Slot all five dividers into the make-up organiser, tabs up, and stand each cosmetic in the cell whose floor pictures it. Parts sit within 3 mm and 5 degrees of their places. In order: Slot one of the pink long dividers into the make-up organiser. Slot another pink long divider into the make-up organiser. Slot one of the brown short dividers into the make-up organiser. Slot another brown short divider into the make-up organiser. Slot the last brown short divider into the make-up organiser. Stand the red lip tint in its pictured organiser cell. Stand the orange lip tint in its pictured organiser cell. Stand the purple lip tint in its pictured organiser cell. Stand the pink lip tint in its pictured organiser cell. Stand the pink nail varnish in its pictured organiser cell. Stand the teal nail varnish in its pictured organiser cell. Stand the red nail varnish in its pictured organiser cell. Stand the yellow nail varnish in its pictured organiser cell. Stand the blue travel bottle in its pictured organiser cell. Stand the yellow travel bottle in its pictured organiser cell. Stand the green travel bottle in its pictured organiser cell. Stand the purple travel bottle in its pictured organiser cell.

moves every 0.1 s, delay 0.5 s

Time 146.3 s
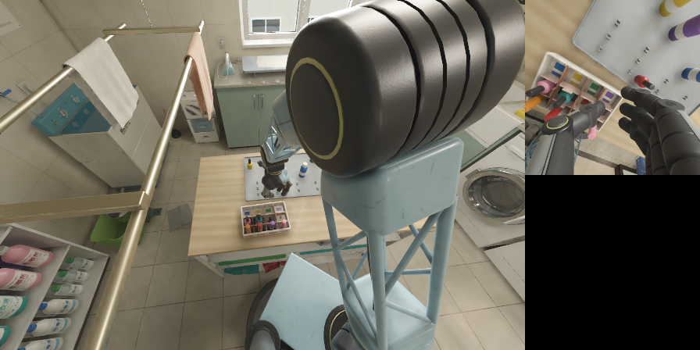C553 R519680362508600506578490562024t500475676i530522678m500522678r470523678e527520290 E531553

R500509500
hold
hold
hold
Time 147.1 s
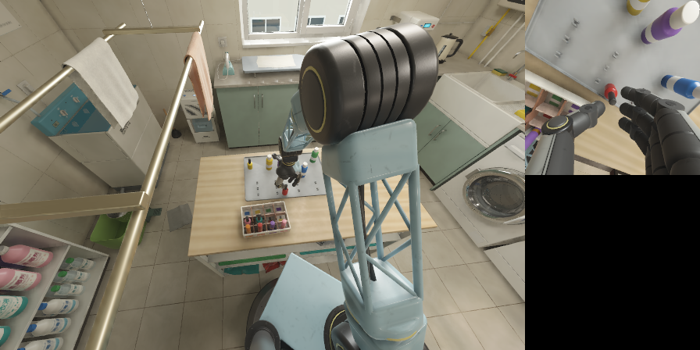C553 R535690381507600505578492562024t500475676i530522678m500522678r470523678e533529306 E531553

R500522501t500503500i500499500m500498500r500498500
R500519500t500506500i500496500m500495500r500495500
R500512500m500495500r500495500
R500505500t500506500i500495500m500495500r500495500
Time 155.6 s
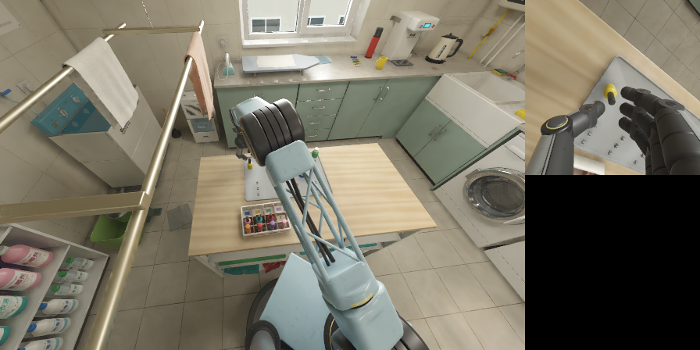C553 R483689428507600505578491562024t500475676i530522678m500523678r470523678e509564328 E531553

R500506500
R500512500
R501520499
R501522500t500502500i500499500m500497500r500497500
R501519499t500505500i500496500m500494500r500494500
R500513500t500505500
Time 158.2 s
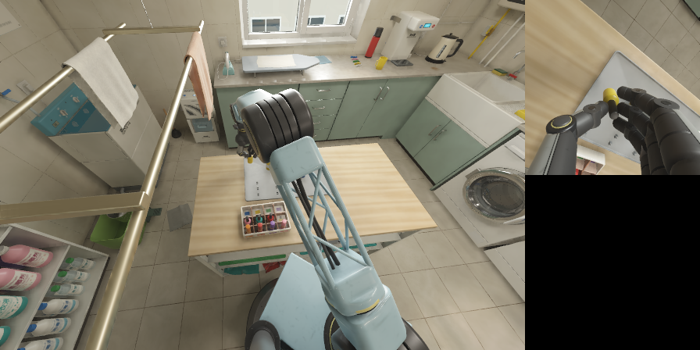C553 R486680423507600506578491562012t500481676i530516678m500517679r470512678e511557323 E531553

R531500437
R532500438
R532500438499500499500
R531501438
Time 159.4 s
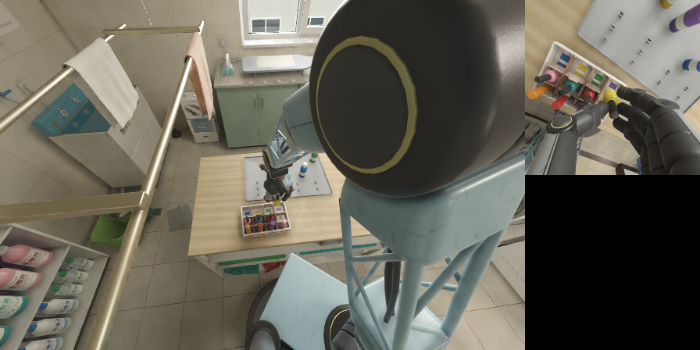C553 R522677352508599507578490562012t500481676i530516678m500517679r470512678e530515281 E531553

hold
R500500500
hold
hold
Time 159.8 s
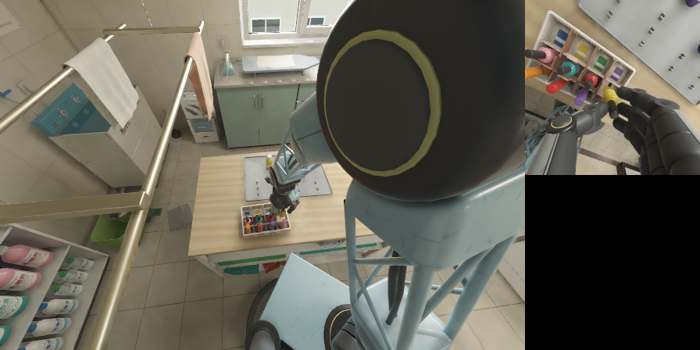C553 R527684342508599506578490562012t500481676i530516678m500517679r470512678e531514280 E531553

hold
hold
hold
R500504500501500499500
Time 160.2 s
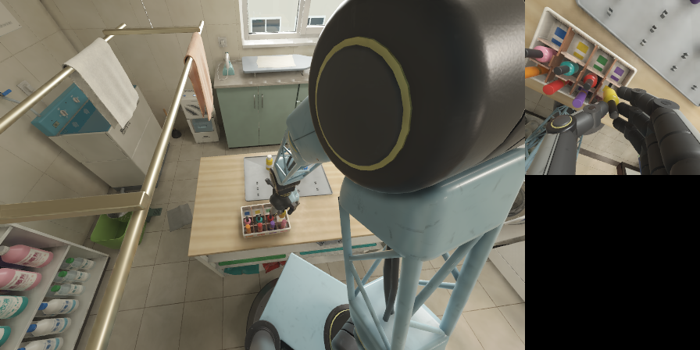C553 R527685342508599506578490562012t500481676i530516678m500517679r470512678e530515282 E531553

R500509499
R500517499
R501523500
R501525500
R499521500
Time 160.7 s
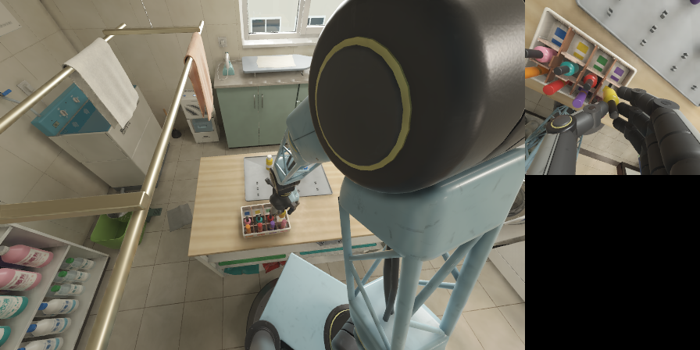C553 R527685342508599506578490562012t500481676i530516678m500517679r470512678e530515282 E531553

R499515500
R501510499
R501505500
R500503499t500502499
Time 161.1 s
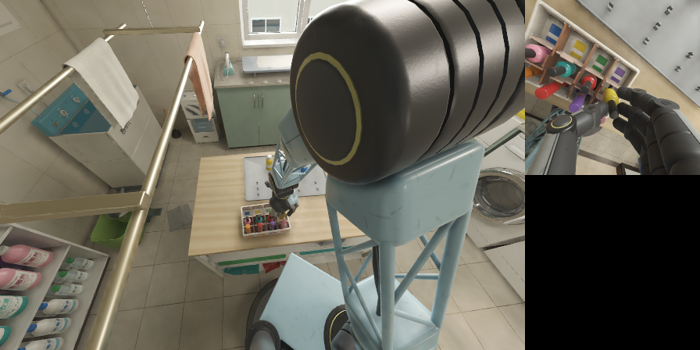C553 R527691342509599507578488562012t500481676i530516678m500517679r470512678e527519286 E531553

R500501500t500501500m500498500
Rt500499500m500501500
Ri500501500r500501500
Rt500499500i500502500m500501500r500502500
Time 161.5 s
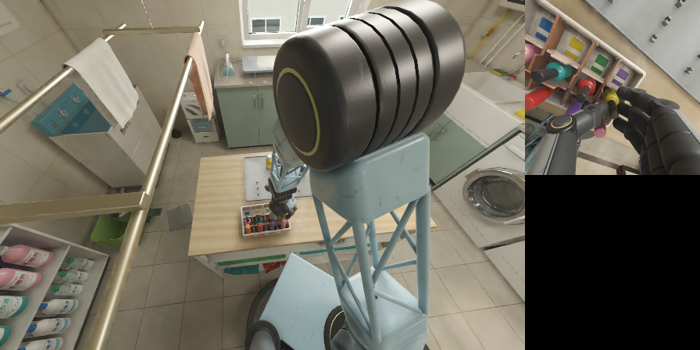C553 R527698342509599507578488562012t500481676i530516678m500517679r470512678e524523292 E531553

Rt500498500m500501500
Rt500496500i500504500m500503500r500504500
Rt500496500m500504500r500504500
Rt500498500m500503499r500506500
Rr500505500
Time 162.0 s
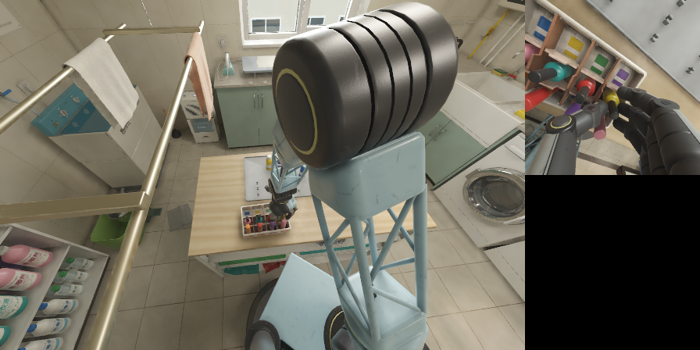C553 R527699342509599507578488562015t500480676i530517678m500518679r470513678e524523293 E531553

Rm500500499
Ri500501500
hold
hold
R500494500
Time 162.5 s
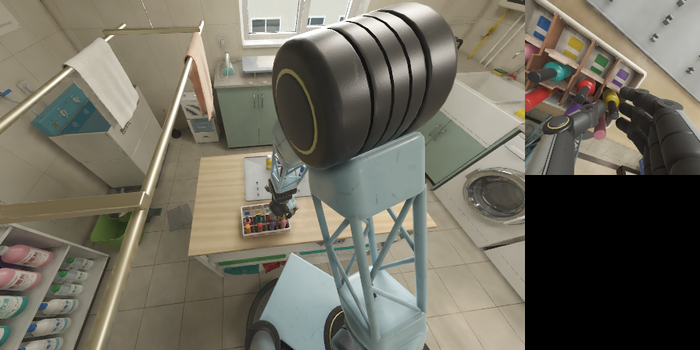C553 R527699342509599507578488562022t500477676i530520678m500522679r470518678e524523293 E531553

R500487500t500498500i500502500m500501500r500502500
R501475500t500495500i500505500m500505500r500506500
R502465503500499500500t500494500i500506500m500506500r500506500
R508459514
R515460528499498500500
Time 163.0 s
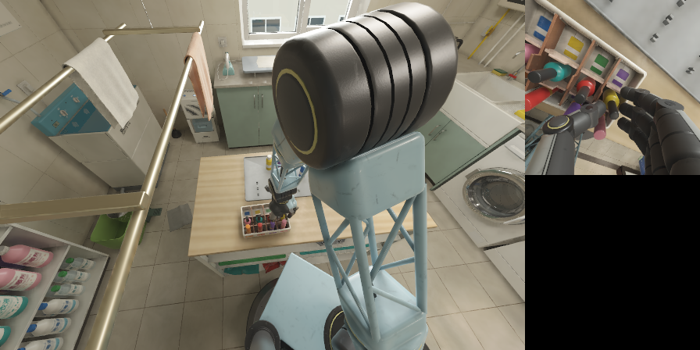C553 R527699342509599507578488562021t500477676i530521678m500521678r470521678e524523293 E531553

R524468545499497501500
R529476556499496501500
R532485562499495501500
R532490563499495501500
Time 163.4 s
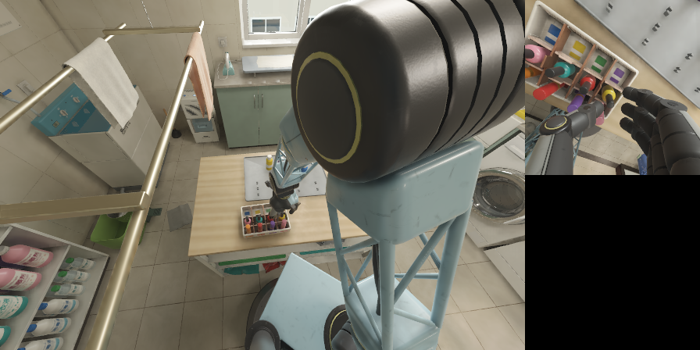C553 R528688343509599507577489562031t500472676i530526678m500526678r470526678e527518286 E531553

R533495563499495501500
R533497563499495501500
R533500563499495501500
R531502561500495501500
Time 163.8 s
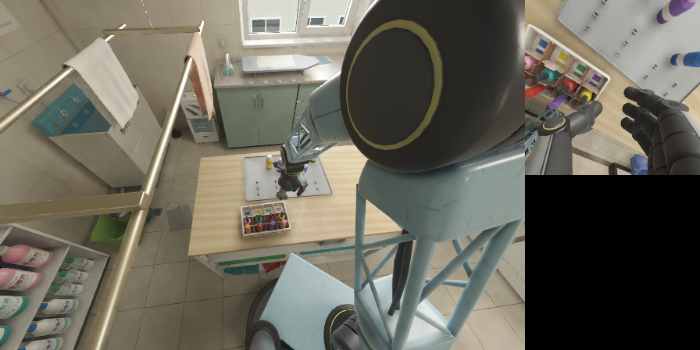C553 R537676361507600506575490566034t500471676i530527678m500527678r470527678e537515285 E531553

R529505555500496501500
R524507547
R518512536
R513516525501499500500
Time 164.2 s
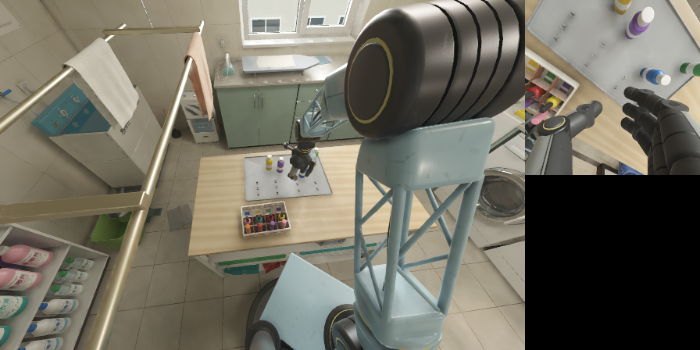C553 R548674384505600505570493571034t500471676i530527678m500527678r470527678e544521300 E531553

R507516512
R502512504
R499506499
hold
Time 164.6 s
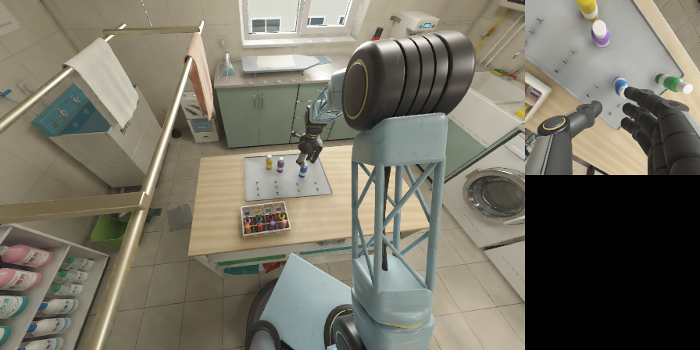C553 R560676408504600503567495575034t500471676i530527678m500527678r470527678e551532315 E531553

hold
R500500500
hold
hold
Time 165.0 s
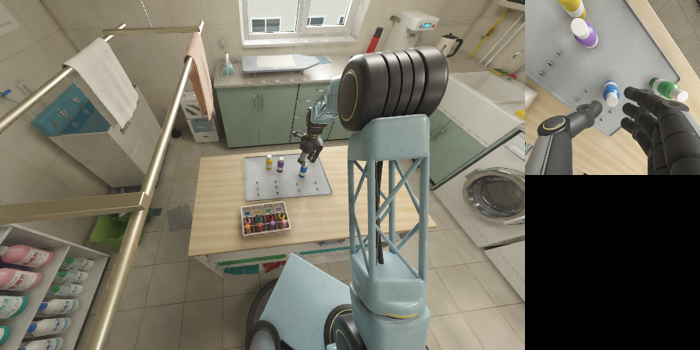C553 R563682413504600504566495575034t500471676i530527678m500527678r470527678e553538322 E531553

R500506500
R500512501
R500519501
R500520500t500502500i500499500m500498500r500499500
R501517499t500506500i500495500m500494500r500495500
R501512500i500492500m500491500r500492500
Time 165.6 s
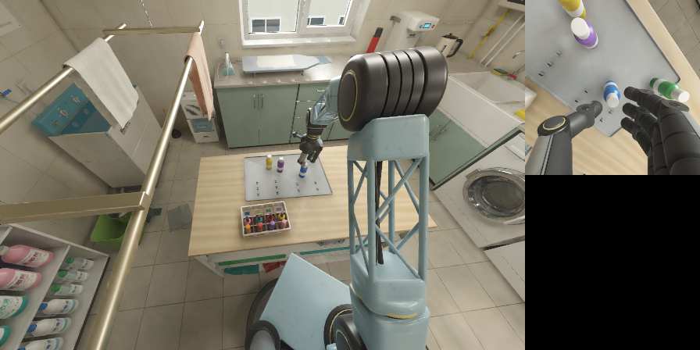C553 R563682413504600504566495575034t500471676i530527678m500527678r470527678e552538322 E531553

Rt500506500i500494500m500494500r500496500
R500501500t500506500i500495500m500494500r500495500
Rt500501499i500499500m500498499r500499500
Rt500503499m500497499
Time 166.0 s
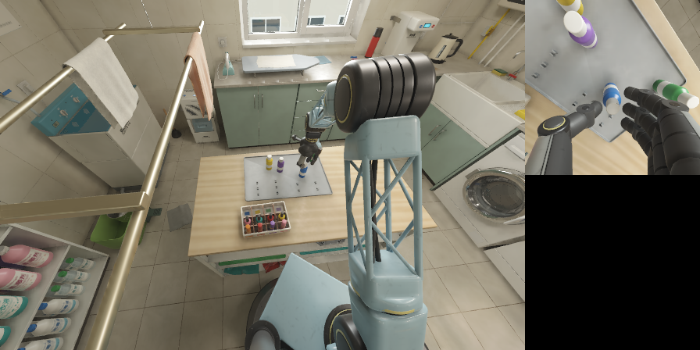C553 R563689413504600504566495575033t500471676i530527678m500527678r470527678e552541325 E531553

Rt500505498i500499499m500496498r500499499
hold
Rm500495498
R500497500
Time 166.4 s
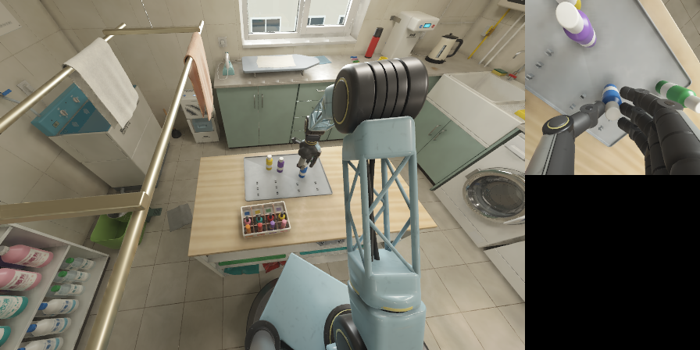C553 R563692414504600504566495575022t500476676i530521678m500521679r470521678e552543327 E531553

R500492500
R500481499
R500469499
R500460499
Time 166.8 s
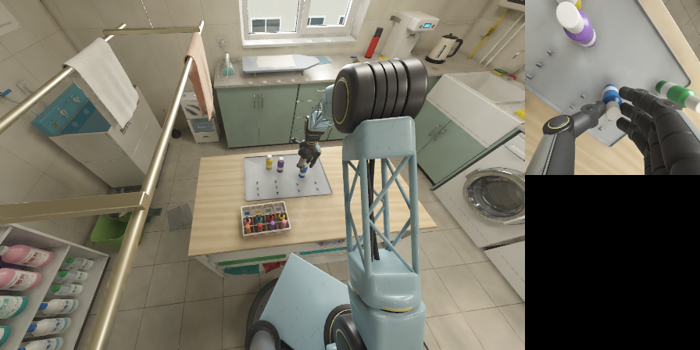C553 R563692414504600504566495575021t500477676i530518677m500522679r470519677e552543327 E531553

R500455500
R495458496
R486465488
R472477477500499500500
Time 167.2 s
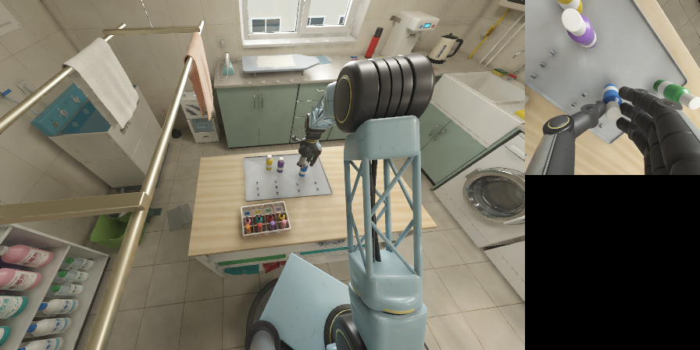C553 R563689413504600504566495575021t500477676i530518677m500521678r470518677e552541325 E531553

R459487468500497500500
R451494461500496500500
R447498457500496500500e476483471
R446500456500496500500e476485471
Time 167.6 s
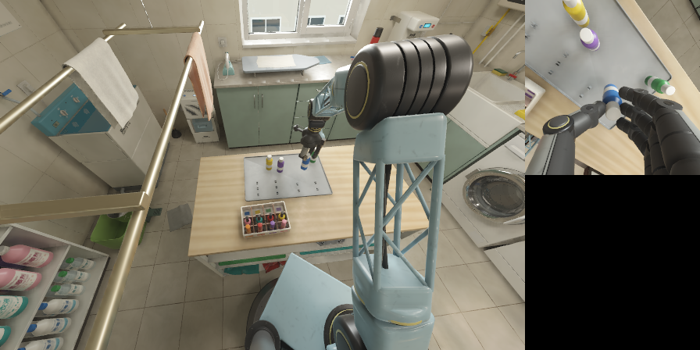C553 R562670412504600504566494575021t500477676i530518677m500521678r470518677e552533317 E531553

R445500456500496500500e479487471
R446500456499496499500
R446499456499496500500
R445500457500496500500
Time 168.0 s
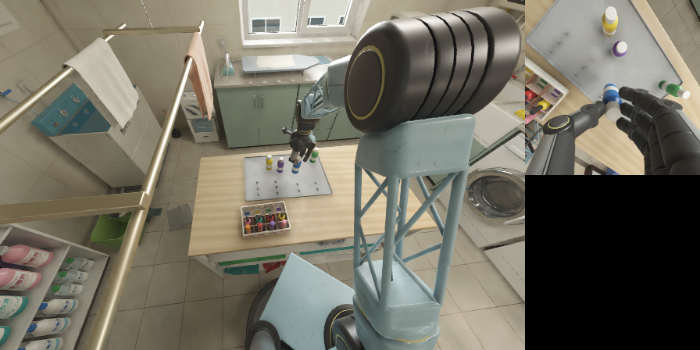C553 R545665399503600505563494577021t500477676i530518677m500521678r470518677e547525306 E531553

R446502457500496500500
R446503457500497500500
R447505457500497500500
R451507460500497500500
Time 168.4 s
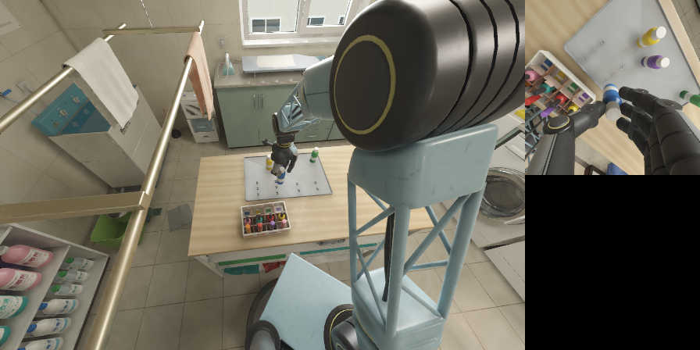C553 R523665381504600505559493581021t500477676i530518677m500521678r470518677e538519294 E531553

R457511464
R466514473
R477518482499499501500
R487518490
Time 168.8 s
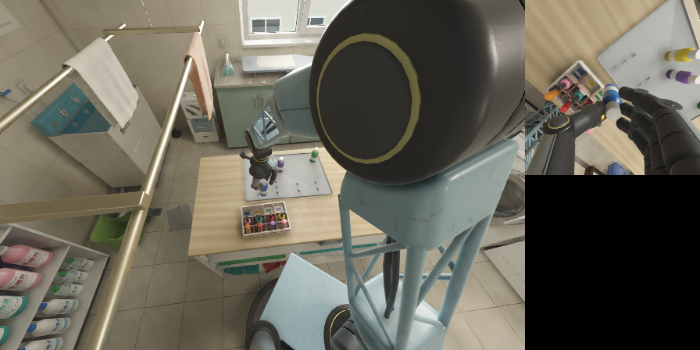C553 R502666364504600507555492583021t500477676i530518677m500521678r470518677e531516284 E531553

R495515496
R499509499
hold
R501501500
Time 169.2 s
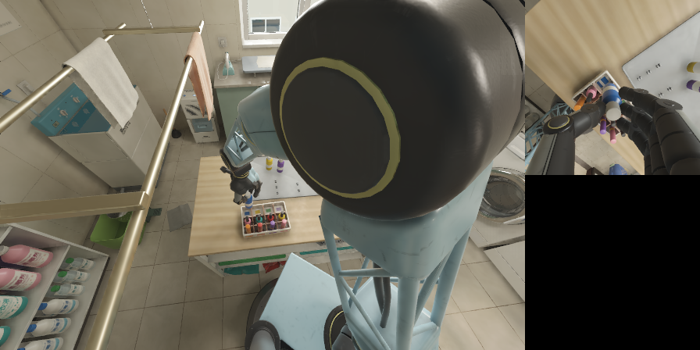C553 R487670351505600507553492585021t500477676i530518677m500521678r470518677e524516279 E531553

hold
hold
hold
hold
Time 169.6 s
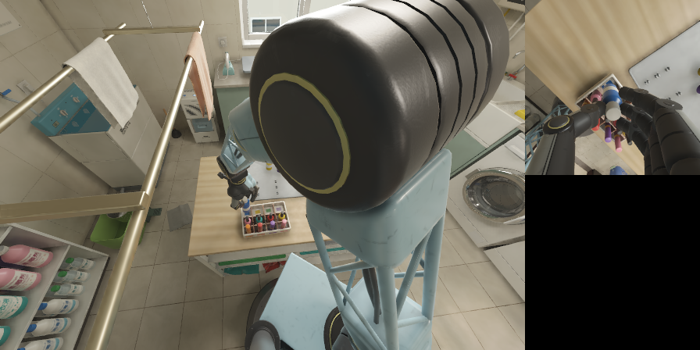C553 R483676349504600506552493585021t500477676i530518677m500521678r470518677e520518281 E531553

hold
R500503499
R500509498
R500518498
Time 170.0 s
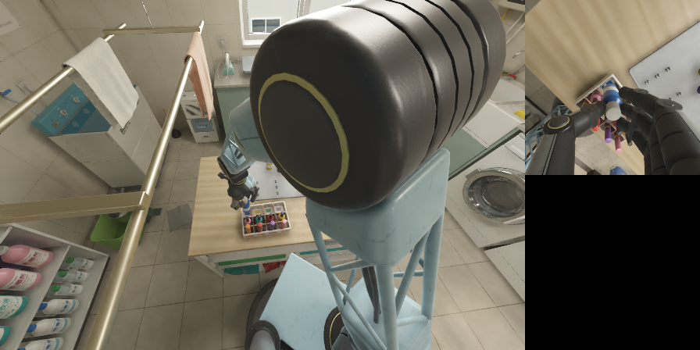C553 R483677349504600506552493585021t500477676i530518677m500521678r470518677e520519281 E531553

R500523499
R501524500
R501522500
R500516500
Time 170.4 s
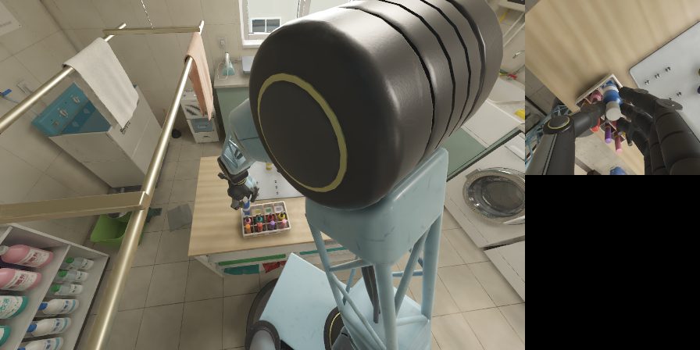C553 R483677349504600506552493585021t500477676i530518677m500521678r470518677e520519282 E531553

R500510500
R500504500
R501503499t500503499m500496499
Rt500501500m500498500
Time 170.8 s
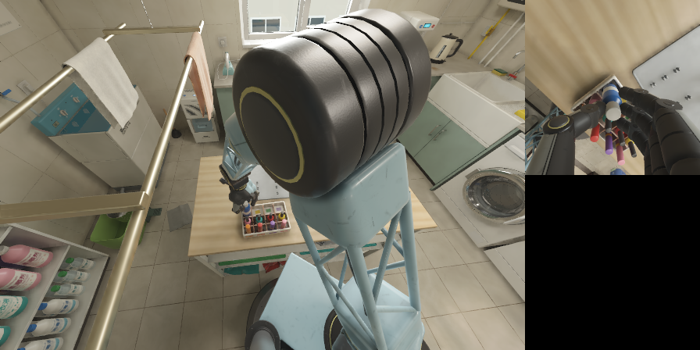C553 R483687348504600506552493585021t500477676i530518677m500521678r470518677e516523286 E531553

Rt500499500m500501500
Ri500501500r500501500
Rt500498500i500502500m500501500r500502500
Rr500502500
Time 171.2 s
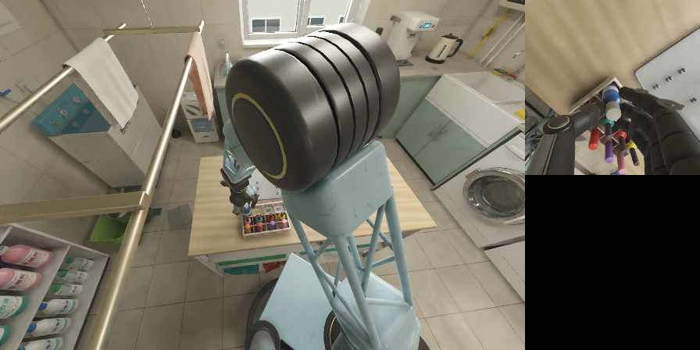C553 R483691348504600506552493585021t500478676i530518677m500521678r470518677e514525289 E531553

Rt500497500i500504500m500503500r500504500
Rt500496500i500504500m500504500
Rr500503500
Ri500503501m500501500r500503501
hold
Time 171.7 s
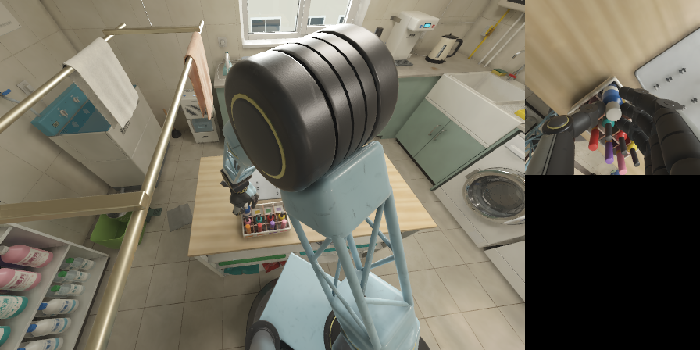C553 R483691348504600506552493585024t500476676i530519677m500523679r470519677e514525289 E531553

Ri500502501r500502501
Rm500499499
hold
Rr500501500
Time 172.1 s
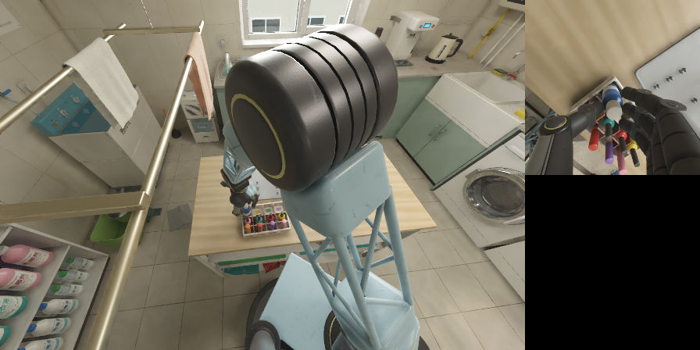C553 R483691348504600506552493585030t500473676i530523677m500527679r470523677e514525289 E531553

hold
R500496500
R500491500
R501481501t500498500i500502500m500502500r500502500
R502470502500500499500
R505464512r500501500
R510466527
R517475546
R523483559499500500500
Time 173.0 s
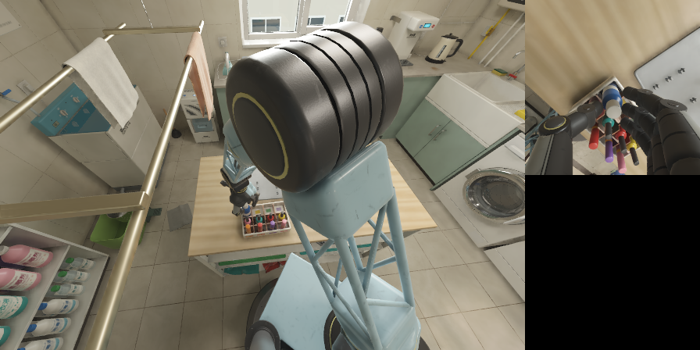C553 R483690348504600506552493585030t500472676i530525678m500526678r470526678e514524288 E531553

R525491565
R526496568
R526499568500500501500
R527500568
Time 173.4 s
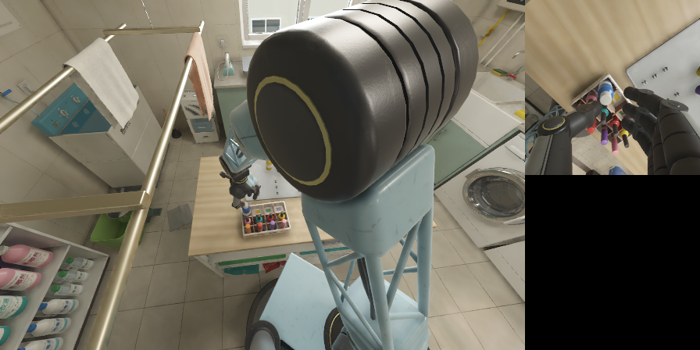C553 R485677354504600507552492585034t500470676i530527678m500527678r470527678e520520284 E531553

R527502568
R526503567500500500500
R524506563
R522508556
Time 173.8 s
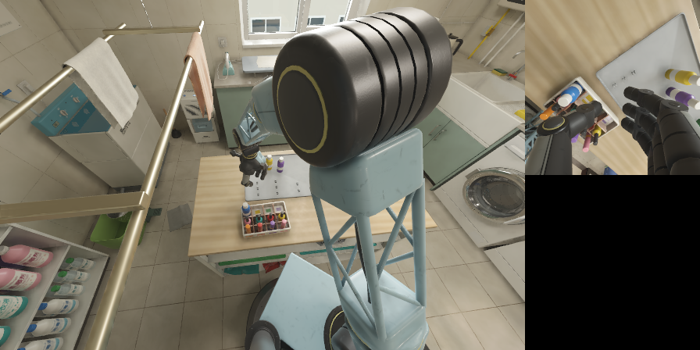C553 R494672378504600505552494585034t500470676i530527678m500527678r470527678e525525296 E531553

R517512545
R512515533
R508517521
R503515509
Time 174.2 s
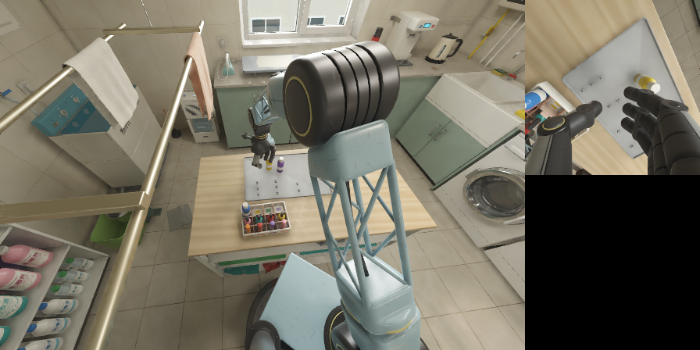C553 R505673406503600504552495585034t500470676i530527678m500527678r470527678e529535313 E531553

R500509502
R500504499
hold
hold
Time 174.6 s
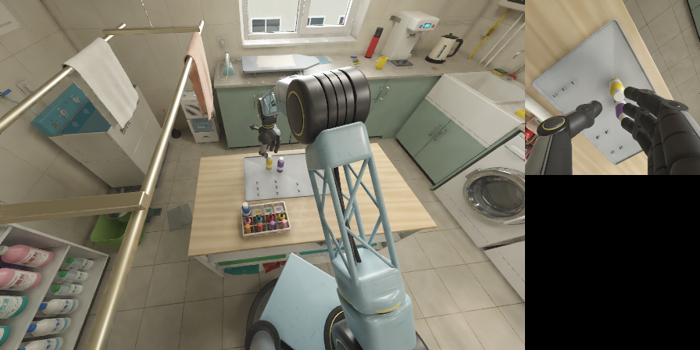C553 R511676424503600503552495585034t500470676i530527678m500528678r470527678e532548326 E531553

hold
hold
R500505499
R500512499
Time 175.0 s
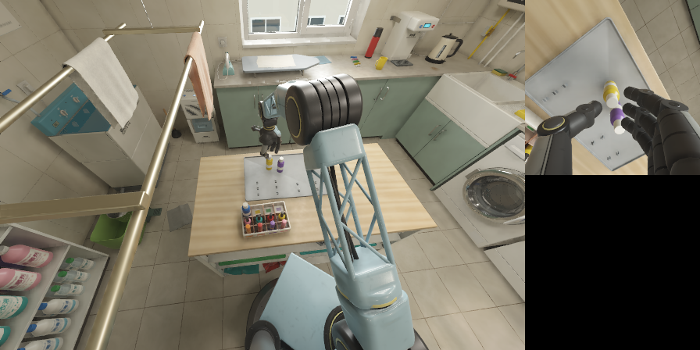C553 R513682428503600504552495585034t500470676i530527678m500528678r470527678e532551329 E531553

R500519499
R500521500t500502500i500498500m500499500r500498500
R501517500t500506500i500495500m500495500r500495500
R501512500t500509500i500491500m500492500r500492500
Rt500505500i500495500m500494500r500495500
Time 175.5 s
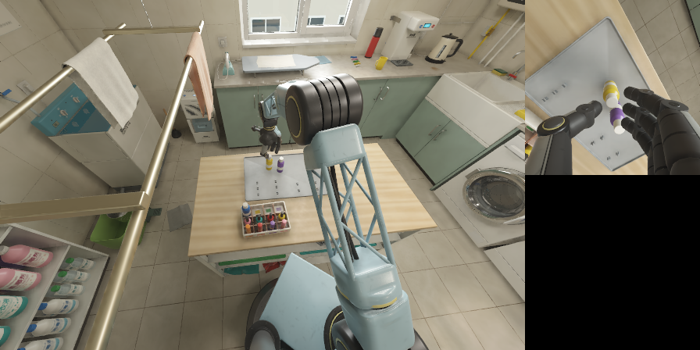C553 R513682428503600505552494585034t500470676i530527678m500528678r470527678e532551329 E531553

R500501500t500506500i500495500m500495500r500495500
Rt500502500i500499500m500499500r500499500
Rt500504498i500498499m500498499r500499499
Rt500505498m500497499r500499499
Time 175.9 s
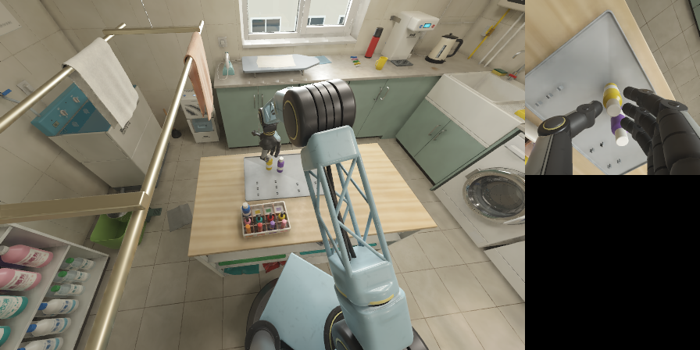C553 R513690427503600504552495585031t500472676i530525678m500526678r470526678e531555331 E531553

Rt500506498i500498499m500495498r500498499
Rr500498500
R500497500
R500491500t500504499i500499500m500494499
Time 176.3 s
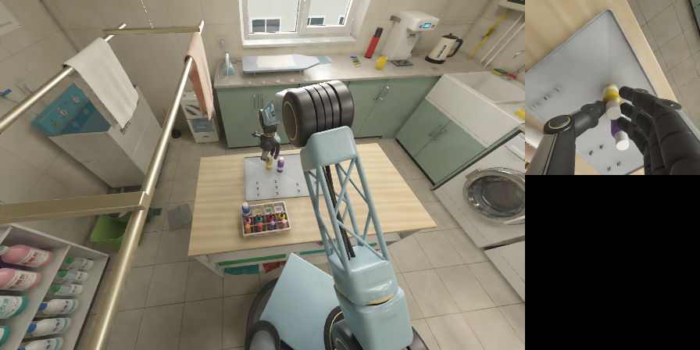C553 R513691428503600505552494585022t500477676i530519678m500522679r470519678e531555332 E531553

R500480500
R500467500
R500458499
R500454498
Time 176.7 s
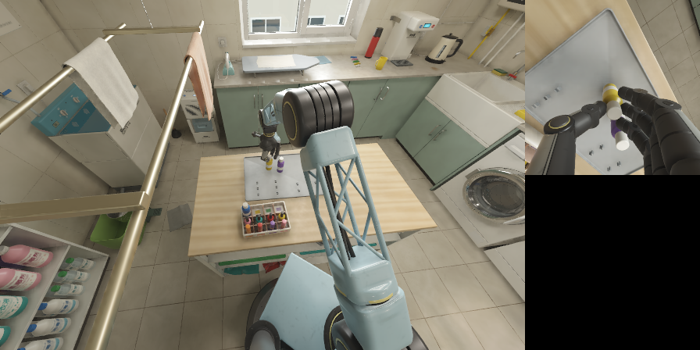C553 R513691428503600505552494585021t500479676i530517677m500523678r470518677e531555332 E531553

R499458490
R496466478
R492478460
R488488445500500500500e493465461
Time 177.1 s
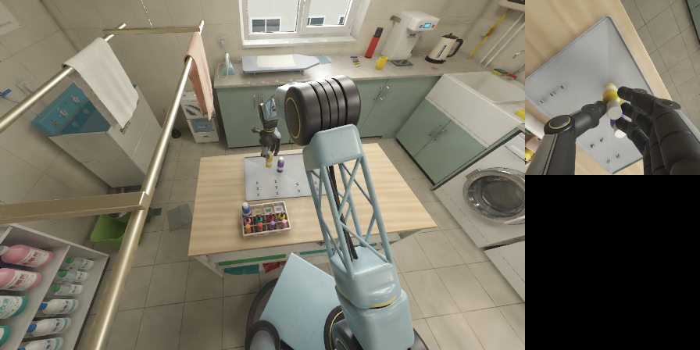C553 R513682428503600505552494585021t500479676i530516677m500523679r470517677e531552329 E531553

R486496434
R485499430500500500500
R486500429
R486500429500500499500
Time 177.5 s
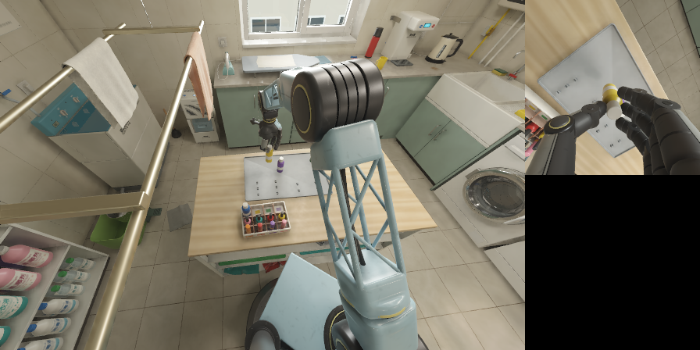C553 R512667422503600505552494585021t500479676i530516677m500523679r470517677e533542321 E531553

R485501430
R485504431
R486507435
R488511442
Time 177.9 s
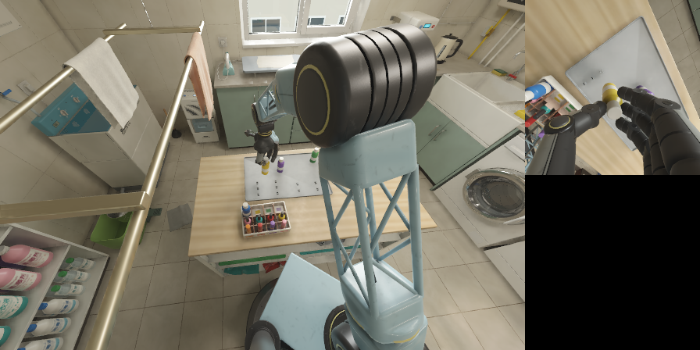C553 R507665396503600506552493585021t500479676i530516677m500523679r470517677e531528305 E531553

R490516455
R494521470
R497521484
R499516494m500493498
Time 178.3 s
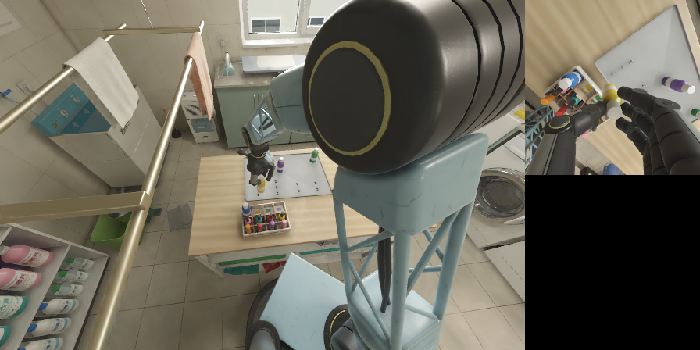C553 R501667368504600507552492585021t500479676i530516677m500523679r470517677e531518288 E531553

R500509498
R500504500
hold
hold
